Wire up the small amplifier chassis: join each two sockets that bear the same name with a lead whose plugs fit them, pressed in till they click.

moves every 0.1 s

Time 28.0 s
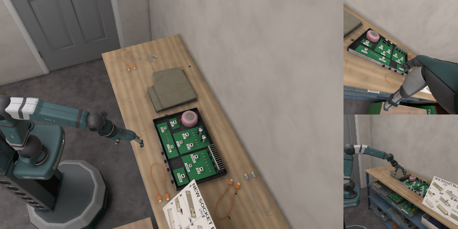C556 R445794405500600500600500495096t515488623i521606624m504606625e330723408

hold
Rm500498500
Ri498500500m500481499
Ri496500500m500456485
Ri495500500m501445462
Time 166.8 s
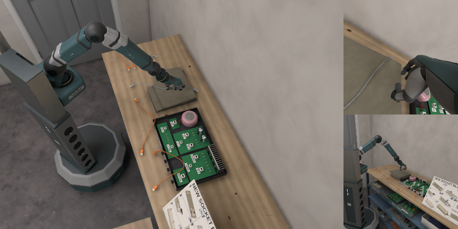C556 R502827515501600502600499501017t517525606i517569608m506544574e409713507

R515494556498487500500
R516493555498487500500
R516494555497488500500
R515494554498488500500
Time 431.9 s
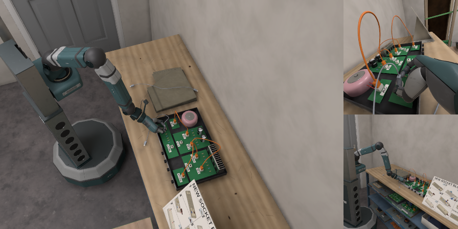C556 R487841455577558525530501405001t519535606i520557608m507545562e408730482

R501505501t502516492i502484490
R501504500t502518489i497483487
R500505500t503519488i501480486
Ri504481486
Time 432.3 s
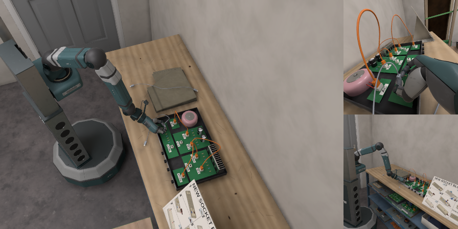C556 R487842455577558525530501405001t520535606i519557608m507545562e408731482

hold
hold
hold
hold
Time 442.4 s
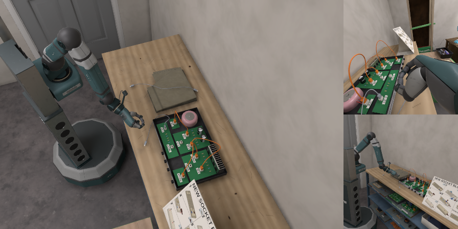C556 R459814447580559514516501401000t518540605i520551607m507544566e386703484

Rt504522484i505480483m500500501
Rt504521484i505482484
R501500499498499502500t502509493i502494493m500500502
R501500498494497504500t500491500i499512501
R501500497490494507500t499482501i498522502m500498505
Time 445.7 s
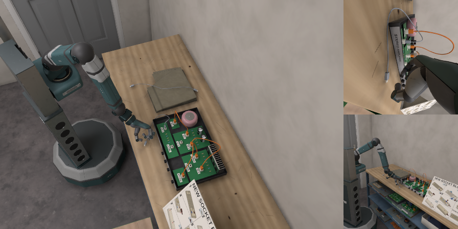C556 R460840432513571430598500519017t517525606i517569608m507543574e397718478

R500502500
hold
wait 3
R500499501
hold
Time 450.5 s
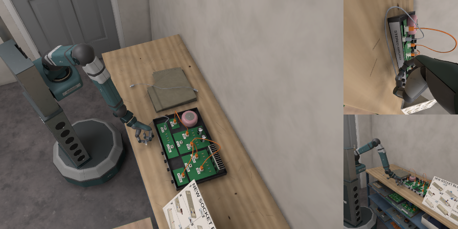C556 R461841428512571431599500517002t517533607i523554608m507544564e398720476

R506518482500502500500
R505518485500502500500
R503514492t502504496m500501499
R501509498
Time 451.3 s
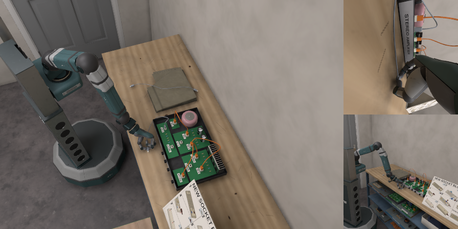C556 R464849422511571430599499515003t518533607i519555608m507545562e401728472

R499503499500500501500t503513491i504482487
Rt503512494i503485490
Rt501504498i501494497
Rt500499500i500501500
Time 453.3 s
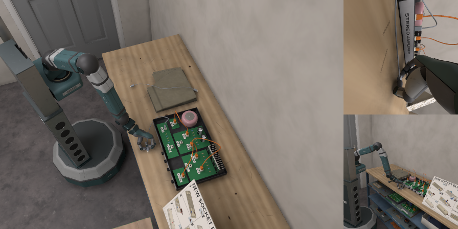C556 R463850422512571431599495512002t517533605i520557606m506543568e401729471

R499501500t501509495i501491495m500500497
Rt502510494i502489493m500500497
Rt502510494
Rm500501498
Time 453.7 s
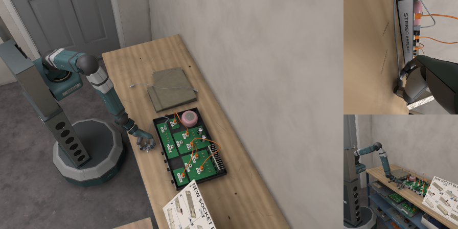C556 R463850422512571431599493511001t517534605i520557607m506543565e401729471

hold
Ri501488493m500501499
R500501500
R500498500
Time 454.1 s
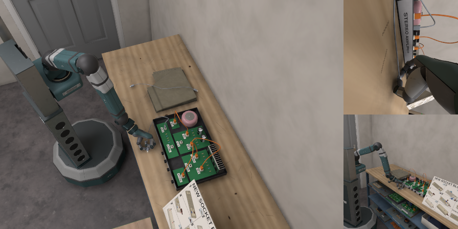C556 R463849422512571431599493511001t518534605i521557607m506544563e401729471

R500494501t502514493i501484492m500501499
R500485500t502512494i501486493
R500479500t502508496i500490495
R500477500t501506496i501492496
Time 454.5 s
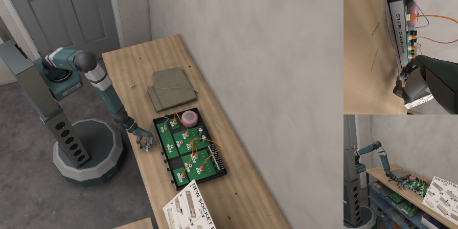C556 R463844422512571431599493511002t518534607i518556608m506545562e399725473

R500480500
R501488500
hold
R500500500
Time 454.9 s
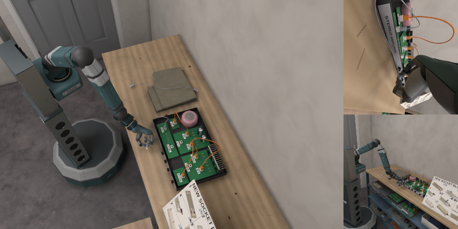C556 R463839422512571431599494511002t519534607i518556608m506545562e397721474

hold
R500499500
R501495500502501500500
R502488499505503500500
R503477499509505500500
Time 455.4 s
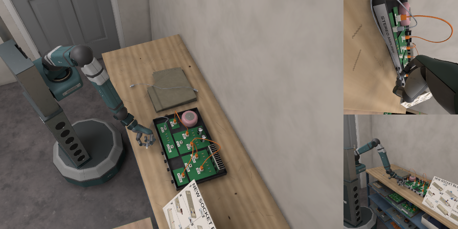C556 R463836422511573433599493509002t519534607i518556608m506545562e396718475

R505468499513508500500
R507464498515510499500
R509466498516511498500
R511477500517513496500
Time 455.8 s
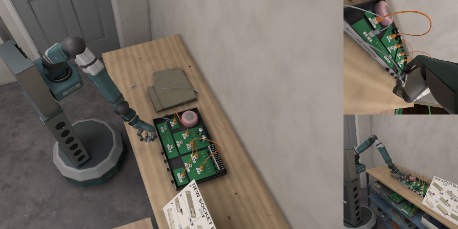C556 R466823422504586449599491494002t519534607i518556608m506545562e390709479

R513488502516514493500
R514496502515514492500
R514499502515514492500
R514500503515514492500
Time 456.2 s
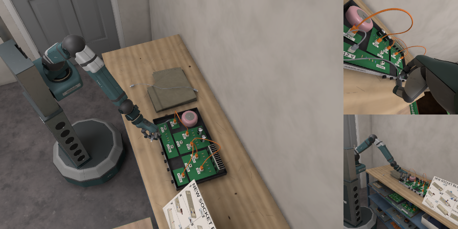C556 R471820424506595470594485470002t519534607i518556608m506545562e390709479

R514500503514514492500
R514500503514514491500
R514500503514514491500t500507496
R514500503515515492500t500506496
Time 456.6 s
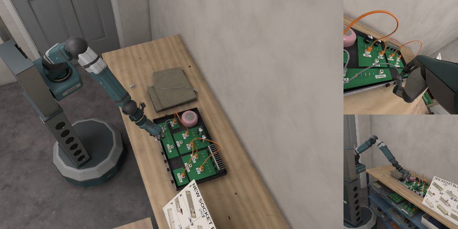C556 R478820426513598489583483447002t518534607i518556608m506545562e392712479

R513501503515515492500t500507496i502492495
R513502503514514491500t500506496i502492496
R514503503513514490500t500508496i502491495
R514505503512514488500t500506496i501492496
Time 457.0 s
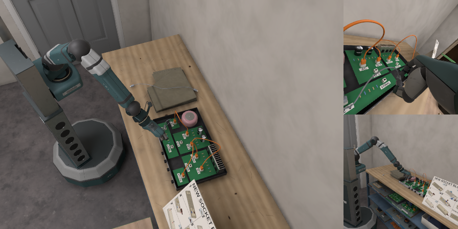C556 R484821427526597505567486427002t518534607i520556608m506545562e395715478

R514508503511514487500t500507496i501492495
R515508503511513486500t500508495i501490494
R515509502511513485500t500507496i501492495
R515509502511512485500t501508495i502490494
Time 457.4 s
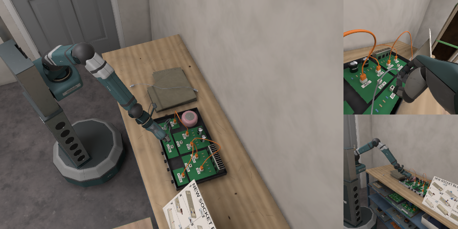C556 R491824429547587514548488413002t518534607i518556608m506545562e399720478

R515510503511511486500t501510494i503489493
R514511503510510487500t500506497i501492496
R514512502508508488500
R513519501504504490500
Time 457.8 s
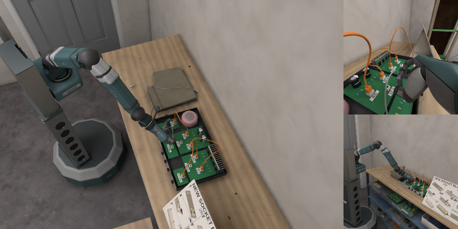C556 R499828430565574518533494406002t517534606i520556608m506545562e403727477

R513524501500501493500t502506497
R510521500
R506514500499499498500
R502506500
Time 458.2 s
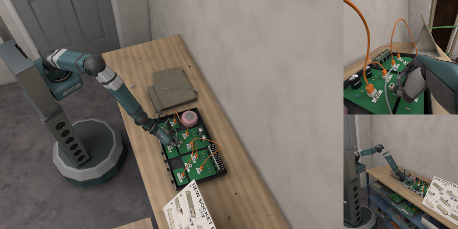C556 R503836430570570517532491406002t518534607i518556608m506545562e407736475

hold
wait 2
R500500500
hold
R502500501
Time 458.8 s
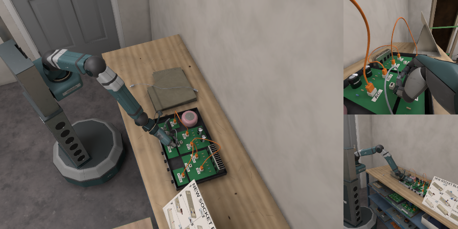C556 R503837430570570517532491406002t518534607i518556608m506545562e407737475

R505500502500500499500
R510502503500499498500
R514503505500499498500
R513504505501499498500
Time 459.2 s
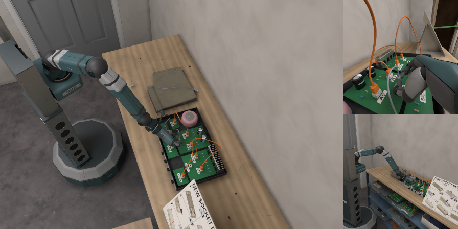C556 R508838432571568518533491406002t518534607i518556608m506545562e409740476

R508504502
R504504501500500499500
hold
hold
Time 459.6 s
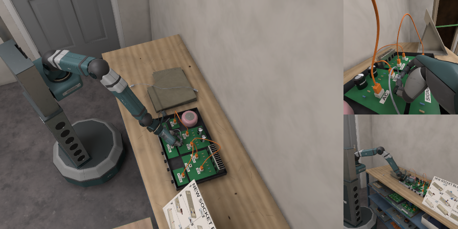C556 R510839433572567518533490406002t518534607i518556608m506545562e410742476

hold
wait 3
R500501499
R500502499
R499503500
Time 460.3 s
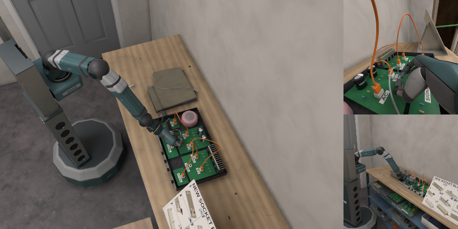C556 R510839432572567518533490406002t518534607i518556608m506545562e410743476

R499503500
R500504500
R500504501
R500504501t499508495i502491494
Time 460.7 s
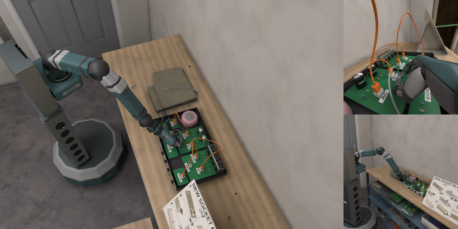C556 R510840432572567518533490406002t519534607i518556608m506545562e410743476

R500504501t499509495i502489493
Rt500511494i503488492
Rt500512493i503487492
Rt500514492i503485490
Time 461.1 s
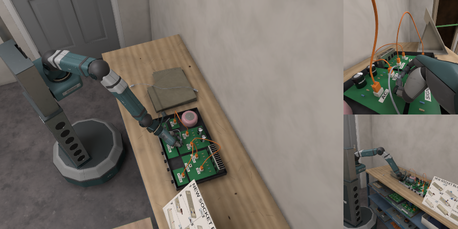C556 R510841432572567518533490406002t518534607i518556608m506545562e410744476

hold
hold
hold
hold
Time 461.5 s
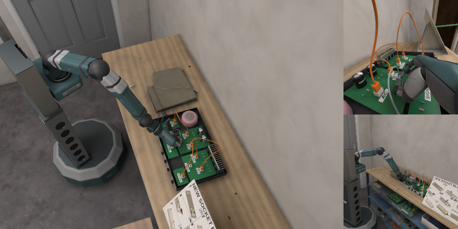C556 R510841432572567518533490406002t518534606i520556608m506545562e410744476

Rt502521486i504479484m500500501
R501503500t503525482i505476480
R501504500t503527481i506474479
R501506500i506474479
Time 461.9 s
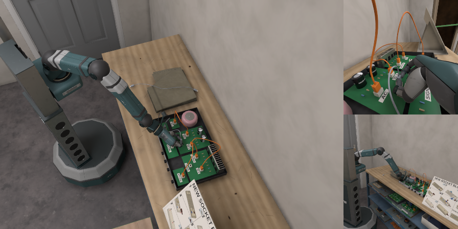C556 R510841432572567518533490406002t519534607i519556608m506545563e410744476

R501508500
R501509500
hold
R501508500
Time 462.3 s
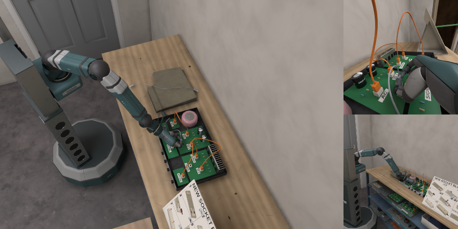C556 R510841432572567518533490406002t519534607i519556608m506545563e411744476

hold
hold
R500503500t501515492i503485491
R500500500t499500500i500499500
R500499500t500498500i500502500
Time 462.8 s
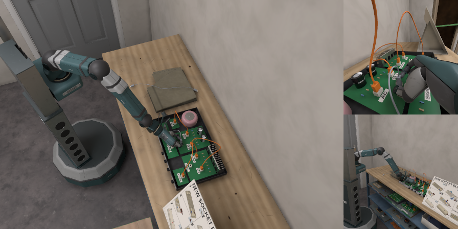C556 R510841432572567518533490406002t519534607i519556608m506545563e410744476

R500498500t500495500i499504500
R501496501t501495501i500505500
R502493501t501496500
R503490502t500500499i500503499m500499505
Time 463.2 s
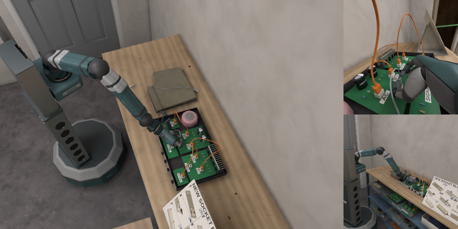C556 R510839432572567518533490406010t519529608i518561608m506545563e410742476

R503489502t499502499m500500506
R502493502500500500500i499501500m500500506
R501498501m500500505
Rt499501500m500500502
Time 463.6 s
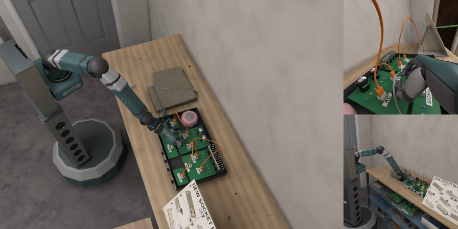C556 R511836433572567519533491406009t518530607i518563608m506545571e410741477

R500500500m500500502
Rt500505500i501495500m500499503
Rt500505500
R500501500i501494500
Ri501494500
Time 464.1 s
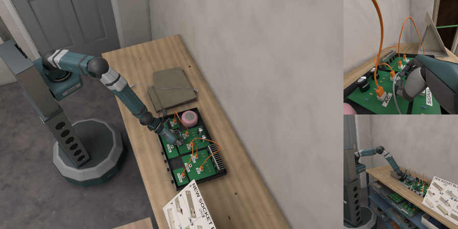C556 R511836433572567519533491406001t518535607i519558608m506543574e410741477

Rt500501500i500495500
R500502500t500501500i500495500
R500505500t500502500i500496500
R500508500t500503500i501495499
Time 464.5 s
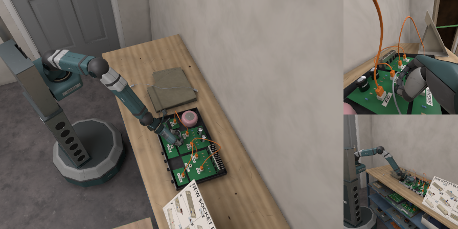C556 R511837433572567519533490406000t519537606i519553609m506543574e410741477

R500512501t499503500i501495498
R500516501t498501500i500498499
R500518500t500509495i502490494m500500499
R499521500t501519488i504482486m500500497
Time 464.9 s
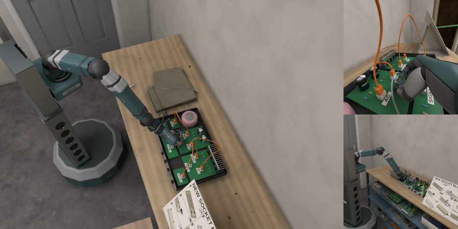C556 R511838433573566518533490406000t519538605i519551607m506543574e411743476

R498525501t503525482i506477480
R498525501t502524484i506477482m500500497
Rt502523486i505478485m500500497
Rm500500497
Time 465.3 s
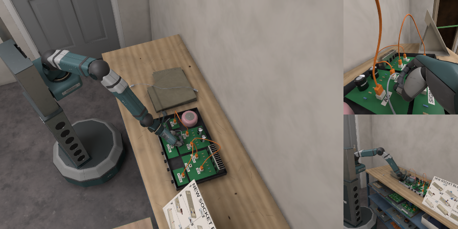C556 R512839433573566518533489406000t521539602i520550603m506544570e411745476

Rt501523487m500500497
Rm500500497
R498521502i504479487
R498507502t500517492i503485492m500500501
R499494502t498506500i500497500m500499504
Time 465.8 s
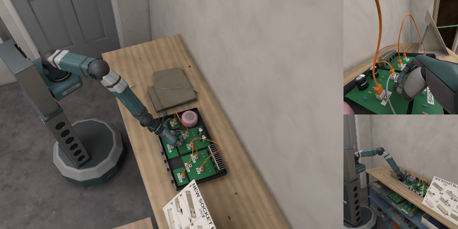C556 R511839433572567518533490406000t521540603i520551604m506544566e411743476

R500491502t497497503i498507503m500500507
R498492501t498496503i499508503
R489494497500501499500t498495502i499508502
R482498495500502500500m500500502
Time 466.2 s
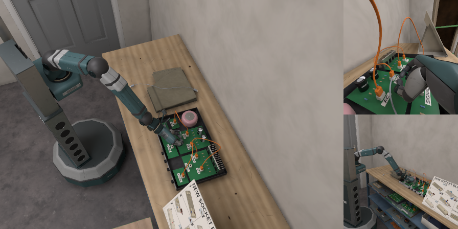C556 R509836432572567518532491406000t518536606i518558608m507544573e409740476

R487500496i500501500
R495500499t500500499
hold
Rt501501500i500499500
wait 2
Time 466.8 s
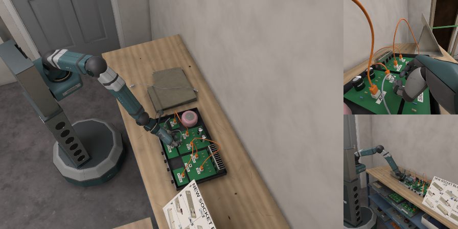C556 R506836431572567517531491406001t518535606i518559608m507543574e408738476

R499501499
R499501498
hold
R500500500500500500500
R500500500
hold
Rt500504500i501495500
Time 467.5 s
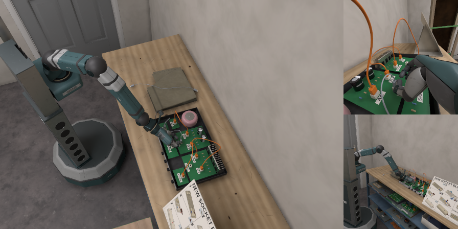C556 R506836431572567517531491405001t518535607i518559608m507543574e408738476

hold
Ri501494500
Ri500495500
Rt500503500
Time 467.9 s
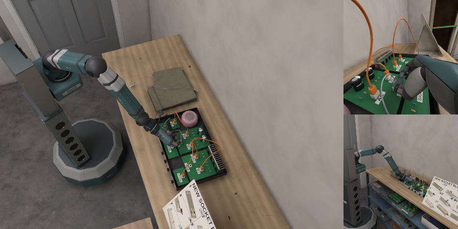C556 R506836431572567517531491405000t518539607i519553608m507543574e408738476

Rt500504500i500498499
R498498500t500500499
R494494499500501500500t500502498i501497498m500500498
R487488497m500500497
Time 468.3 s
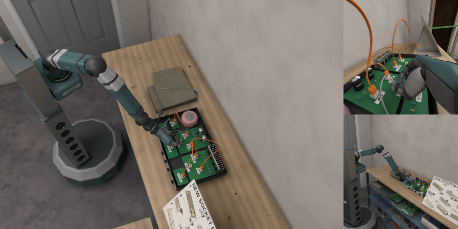C556 R504835431572567517531491405000t518540607i519552608m507543574e408737476

R478479495500503500500m500500497
R470472493500504500500m500500497
R464466492500504500500m500500497
R463461492500504500500
